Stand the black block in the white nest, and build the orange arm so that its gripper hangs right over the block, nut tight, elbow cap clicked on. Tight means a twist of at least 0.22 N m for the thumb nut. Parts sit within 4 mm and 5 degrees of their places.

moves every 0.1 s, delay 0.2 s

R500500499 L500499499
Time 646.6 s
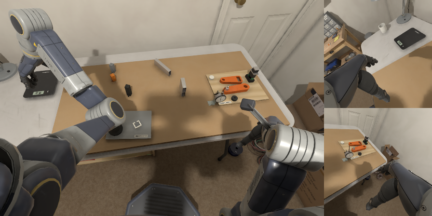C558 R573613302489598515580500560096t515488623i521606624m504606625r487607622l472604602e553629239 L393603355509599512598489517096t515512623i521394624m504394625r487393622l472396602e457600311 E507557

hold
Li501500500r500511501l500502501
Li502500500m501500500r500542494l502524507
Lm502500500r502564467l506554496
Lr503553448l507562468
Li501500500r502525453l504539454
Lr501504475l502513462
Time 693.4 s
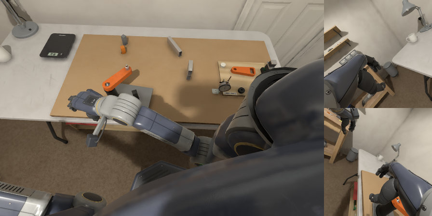C564 R434621312460591513419458540059t515510624i524584625m506584626r490540566l478539560e538627275 L342616278455586524576551460040t515481625i524426625m506426626r490460566l479461559e447627234 E473563

R530496543508504500500
R531496542506505498500
R532496541505505497500t500501500
R534496540504504497500
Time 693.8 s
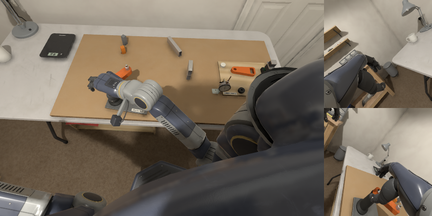C564 R448619334459587528423450540058t515510624i524583625m506583626r490540566l478539560e543628270 L342616278455586524576551460040t515481625i524426625m506426626r490460566l479461559e447627234 E473563

R535496539504504497500
R536497537504505496500
R538497535504505496500t500502500m500499499
R540497534503505496500t500501500i500499500
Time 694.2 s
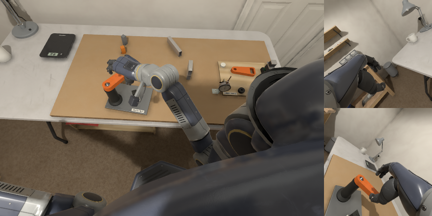C564 R463618352465586536423451542057t515511624i524583625m506583626r490540566l478539560e540627273 L342616278455586524576551460040t515481625i524426625m506426626r490460566l479461559e447627234 E473563

R542497532503504495500
R543498530503504495500
R545499528503505496500
R546499524503505495500
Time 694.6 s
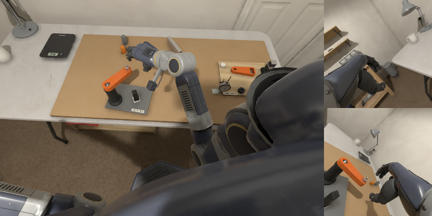C564 R481617367473586542423454544055t515512624i524582625m506582625r490540566l478539560e538627277 L342616277455586524576551460040t515481625i524426625m506426626r490460566l479461559e447627234 E473563

R548500521502504495500
R549501518502504495500
R550501516502505495500t500501500
R551502512501505495500i500499500
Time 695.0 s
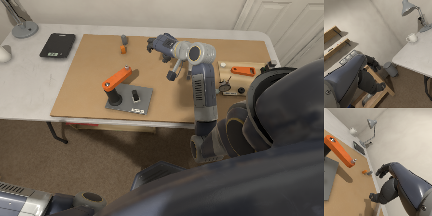C564 R501617378482586547423458548055t515512624i523582625m506582625r490540566l478539560e538627282 L342616277455586524576551460040t515481625i524426625m506426626r490460566l479461559e447627234 E473563

R552502509501504495500
R552504506501504494500
R552505503500505494500
R552505500500505495500m500499501
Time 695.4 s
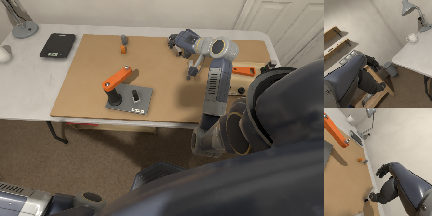C564 R521618383490586550423462551054t515512624i523582625m506582625r490540566l478539560e539626285 L342616277455586524576551460040t515481625i524426625m506426626r490460566l479461559e447627234 E473563

R552507497500504495500
R552509495500504494500
R551509493500505494500
R550511490499505495500
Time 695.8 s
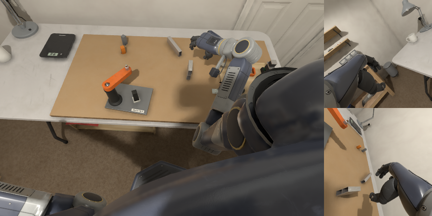C564 R544621383501587550424468556054t515512624i523581625m506582626r490540566l478539560e541625288 L342616277455586524576551460040t515481625i524426625m506426626r490460566l479461559e447627234 E473563

R550512489499504495500
R548514487498504495500
R547516485498505495500
R547519484498505495500
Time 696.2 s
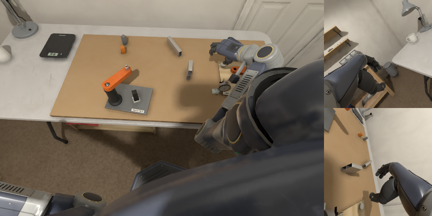C564 R567626380511586549426474562054t515512624i523581625m506581626r490540566l478539560e543625290 L342616277455586524576551460040t515481625i524426625m506426626r490460566l479461559e447627234 E473563

R545521484496504496500
R541523485491503500500
R538525487486503504500
R531524489484503506500
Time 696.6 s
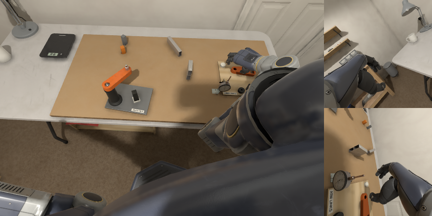C564 R588634373519587545428482567054t515512624i523581625m506581626r490540566l478539560e547624292 L342616277455586524576551460040t515481625i524426625m506426626r490460566l479461559e447627234 E473563

R524523492484502507500
R519524494484502508500
R515525495485502508500
R510523496487502507500
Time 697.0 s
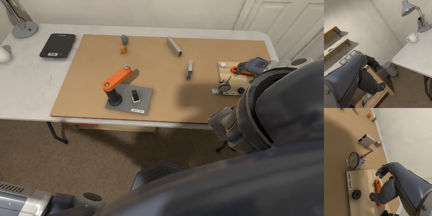C564 R601646368513596523432491573054t515512624i523581625m506581626r490540566l478539560e556620300 L342616277455586524576551460040t515481625i524426625m506426626r490460566l479461559e446627234 E473563

R506520498490501505500
R503516499494500503500
R501511499496500502500
R501505499
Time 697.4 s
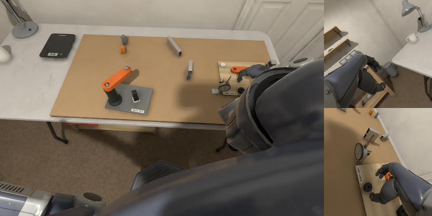C564 R606657366501600502434499575054t515512624i523581625m506581626r490540566l478539560e564614306 L342616277455586524576551460040t515481625i524426625m506426626r490460566l479461559e446627234 E473563

hold
hold
R499499499
R499500499
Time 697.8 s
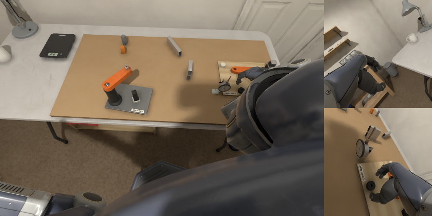C564 R606660366500600500434500575054t515512624i523581625m506581626r490540566l478539560e565614306 L342616277455586524576551460040t515481625i524426625m506426626r490460566l479461559e446627234 E473563

R499505499
R499511499m500499500
R500514498t500506500i500497500m500496499r500500499l501500499
R500514499501501500500t500503500r500500501
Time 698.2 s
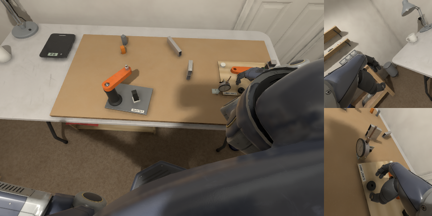C564 R606661366500600500434500575054t515512624i523581625m506581626r490540566l478539560e565614306 L342616277455586524576551460040t515481625i524426625m506426626r490460566l479461559e447627234 E473563

R499512499t500508500i500496500m500496499r500500499
R500508499t501518497i499491499m500491498r500500497l500500498
R500503498t500504500i500498500m500499500r499500500l500500501
R500500499t499495500i500501500m500502501r500500501l500500501
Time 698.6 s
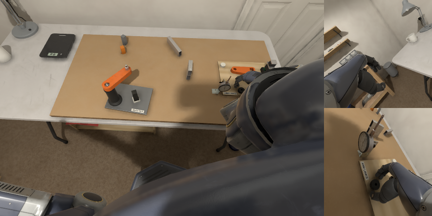C564 R606668366500600500435500576039t516521624i523576625m506575624r490540565l479539559e565615305 L342616277455586524576551460040t515481625i524426625m506426626r490460566l479461559e446627234 E473563

hold
Rt499502501i501496500m500497501
Rt500504500i500495500
Ri500495500m500495500
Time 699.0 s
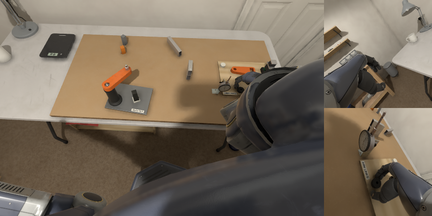C564 R606668366500600500435500576043t515518624i523576625m506576625r490540566l479539560e564615305 L342616277455586524576551460040t515481625i524426625m506426626r490460566l479461559e447627234 E473563

Rt500504500i500495500m500494500
Rt500499500i501500500m500499500
Rt501510498i500495499m500495498r500500499l500500499
Rt502522494i499490498m500490496r500500497l500500497
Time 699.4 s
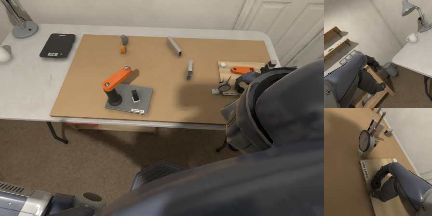C564 R606668366500600500435500576031t515524624i524570625m506570626r490540566l479539560e564615305 L342616277455586524576551460040t515481625i524426625m506426626r490460566l479461559e447627234 E473563

Rt503529490i498485496m500486495l501500497
Rm500486495r500500497
Rt502524492r500500497l501501497
Rt502521493i498488497m500488496
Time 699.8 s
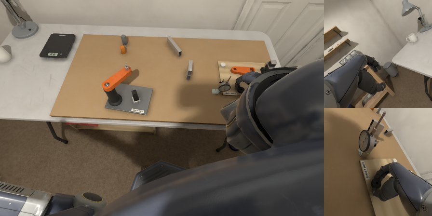C564 R606668366500600500435500576025t515528624i524569625m506568625r490540563l479539557e564615305 L342616277455586524576551460040t515481625i524426625m506426626r490460566l479461559e446627234 E473563

Rt502519495i498489498m500490497r500500497
Rt502516496i498492498m500492498r500500497l500500498
Rt501512497i499493498m500493498l500500498
Rt501509498i499495499m500495499r500501497l500500498
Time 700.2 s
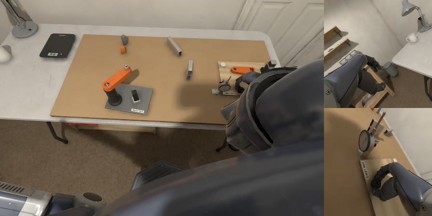C564 R606668366500600500435500576026t515527624i524568625m506568625r490540560l479540554e564615305 L342616277455586524576551460040t515481625i524426625m506426626r490460566l479461559e447627234 E473563

Rt501507498i499497499m500496499l500501498
R499499498t501506498m500497499
Rt501506499r499502499
Rt501508498i499496499m500495498l500501500
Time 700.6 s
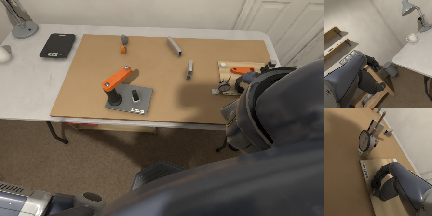C564 R606668366500600500435500576027t515526624i524569625m506569625r491541557l479541552e564615305 L342616277455586524576551460040t515481625i524426625m506426626r490460566l479461559e446627234 E473563

Rt501513497i499493499m500493498
Rt501516496m499492498
R500494499501499500500t501517496i499492499
R499485499502499499500t501516496
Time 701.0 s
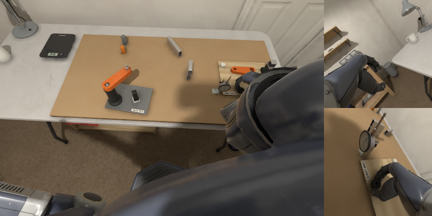C564 R606668366500600500435500576027t515526624i524568625m506568625r490542556l478542551e564615305 L342616277455586524576551460040t515481625i524426625m506426626r490460566l479461559e447627234 E473563

R497476499506498496500t501513497i499493498m500493498
R494472498510496493500t501510498i499494498m501495498r500501499l500500499
R491470499513495491500t501507499i500496499m501496499
R489471501514495490500t501506499i500497499m501497499
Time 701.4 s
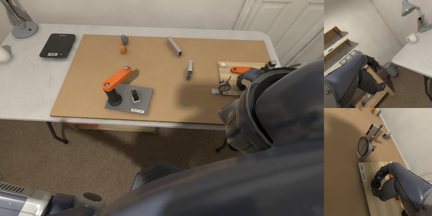C564 R605661366504600507433498574026t515527624i524568626m505568625r490542556l478542551e562616304 L342616277455586523576551460040t515481625i524426625m506426626r490460566l479461559e446627234 E473563

R487472502514495491500m500497499r500500501l501500501
R484472503514494491500t500505499i499498500m500498499
R479469505514493492500r500499502l501499502
R473466507512492493500r500499502
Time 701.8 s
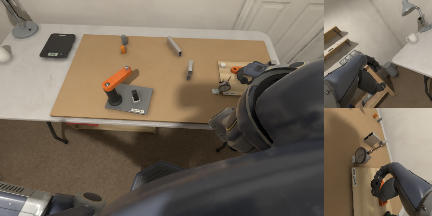C564 R601648368517594528426493567027t515526624i524568625m506568625r490543556l478542551e555621298 L342616277455586523576551460040t515481625i524426625m506426626r490460566l479461559e447627234 E473563

R468464510508491496500l500499502
R465464512504491499500
R462466512502491501500t501504499r500500501
R460469512501490501500
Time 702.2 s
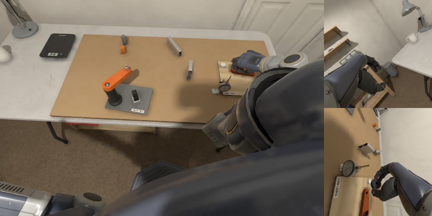C564 R588632372521587545418490556028t515526624i524569626m506569625r490542558l478541553e550623295 L342616278455586524576551460040t515481625i524426625m506426626r490460566l479461559e447627234 E473563

R459470511500490501500i500498499e495494516
R458471510500491502500t500506499i500497499m500497499
R456473509500491502500t500508498i500496499m500496499r500500499
R455475508500490502500t500510498i499495499m500495499r500500498l500501499
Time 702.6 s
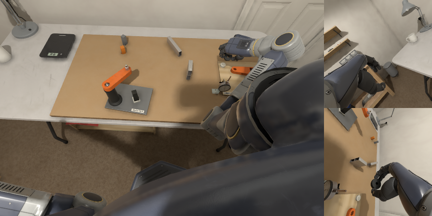C564 R570619378513587548411489544028t515525624i524569625m506569625r490542559l478541554e549621300 L342616277455586524576551460040t515481625i524426625m506426626r490460566l479461559e447627234 E473563

R454477507501490502500t501511498r500501498l500501498
R453478506501490502500i499495499m500494498r500501498
R452479504501490502500
R451481502500490502500t501508498m500495498r500500499l500500499
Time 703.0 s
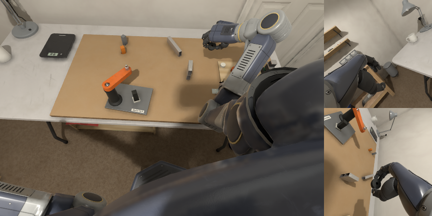C564 R550609382504587550406487530027t515526624i524568625m506568626r490543557l478541552e546619305 L342616277455586524576551460040t515481625i524426625m506426626r490460566l479461559e447627234 E473563

R451483501500490502500t501507498i499496499m500496499
R451484499500490502500t501506498i499497499m500497499l501500500
R450485497500490502500t501506499r500500501l501500501
R450487495500490502500t501508498m500496499
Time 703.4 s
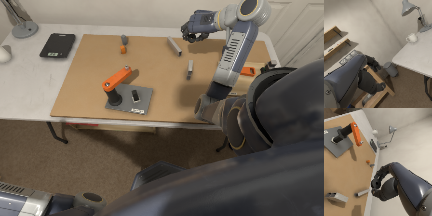C564 R528601383494587550403484516027t515526624i524568625m506568625r490543556l478542551e542616310 L342616277455586524576551460040t515481625i524426625m506426626r490460566l479461559e447627234 E473563

R450489492500490503500t501512497i499495499m500494498
R450491490500490503500t501514497i499494499r500500499l500500499
R450493488500491502500m500493498
R450495486500491502500i499493499
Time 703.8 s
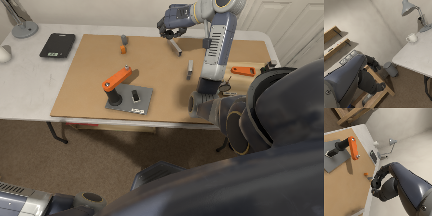C564 R505595380484587547402481501027t515526624i524568625m506568625r490543557l478542552e536614313 L342616277455586524576551460040t515481625i524426625m506426626r490460566l479461559e447627234 E473563

R451497484500490502500t500512497
R452500482500490502500t500510498i499495499m500495499
R452503480500490503500t500508499i500496499m500496499e483501493
R453506478500490502500t500506499i500497499
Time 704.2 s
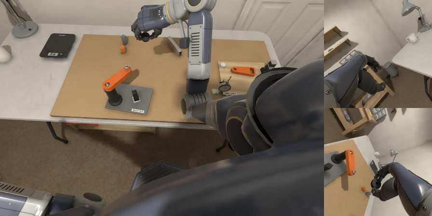C564 R483594374475586544403479487026t515527624i524568626m506568625r490543556l478542551e530613313 L342616277455586524576551460040t515481625i524426625m506426626r490460566l479461559e447627234 E473563

R455510477500490502500t501505499i500498499m500497499r499500501l500500501
R457514476499490501500t501504499m500498499r500500502l501499502
R460518476497491499500t501503499i499499500r500499503l501499503
R464522477494491495500t500503499r500499503l501499503
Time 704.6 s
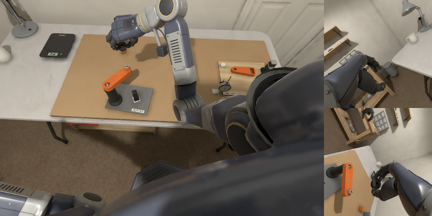C564 R459598363466586538407477471028t515526625i524568625m506568626r490542557l478541552e523614308 L342616277455586524576551460040t515481625i524426625m506426626r490460566l479461559e447627234 E473563

R469524481491492491500t500506499i499497500m500497499
R476524485489494489500t500509498i499496499m500495499r500500499l500500499
R482524489489494488500t501511498i500495499r500501498
R486524492489494487500t501510498r500501497l500501498
